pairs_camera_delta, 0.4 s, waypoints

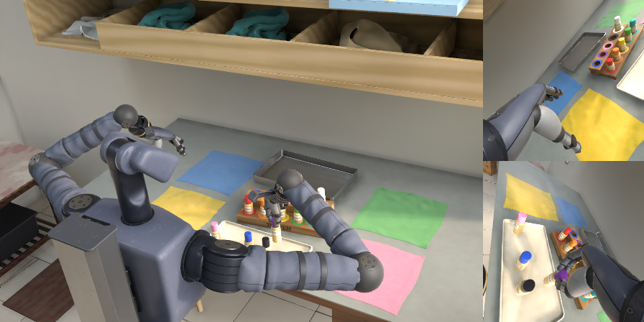R 100 179 1652, 10 85 52, -32 -46 82, 15, tips 15 32 124, 24 61 125, 6 63 125, -10 42 56, -22 42 51. L -242 -6 1805, 10 85 52, -77 39 -50, 96, tips 15 12 123, 21 -106 124, 4 -106 125, -13 -107 122, -28 -104 102. Base. Camera 1128, -10 -85 -52

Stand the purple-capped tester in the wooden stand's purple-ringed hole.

R: position x=-6 y=-60 z=-30 rotation rx=+0.1 ry=+0.0 rz=+0.5 grip=-15 thumb thumb_x=+0 thumb_y=+13 thumb_z=-4 index index_x=-1 index_y=-5 index_z=-1 middle middle_x=+0 middle_y=-7 middle_z=-2 ring ring_x=+0 ring_y=+1 ring_z=+0 little little_x=+0 little_y=+0 little_z=+0 | L: position x=+0 y=+0 z=+0 rotation rx=-0.3 ry=-0.8 rz=-0.2
